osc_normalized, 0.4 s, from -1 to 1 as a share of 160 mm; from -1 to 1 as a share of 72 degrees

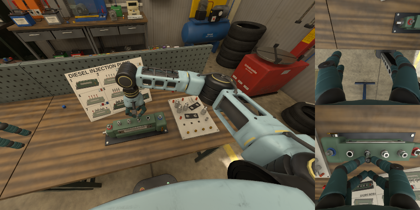R 443 20 154, 0 0 -100, 0 100 0, 9, tips 19 -11 131, 19 14 130, -19 7 128, -19 -6 128. L 316 398 306, 0 0 -100, 0 -100 0, 112, tips 19 66 131, 19 -66 131, -19 -66 131, -19 66 131. Base. Head -13 52. Camera 127 -14 593, 60 -14 -78, -22 -98 0

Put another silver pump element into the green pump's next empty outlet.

[-0.001, 0.000, -0.118, 0.000, 0.000, 0.000, 1.00, 0.000, 0.000, 0.000, 0.000, 0.000, 0.000, 0.000, 0.000, 0.000, 0.000, 0.000, 0.000, 0.000, 0.000, 0.000, 0.000, 0.000, 0.000, -1.00, 0.000, 0.000, 0.000, 0.000, 0.000, 0.000, 0.000, 0.000, 0.000, 0.000, 0.000, 0.000, 0.000, 0.000, 0.000, 0.000, 0.000]
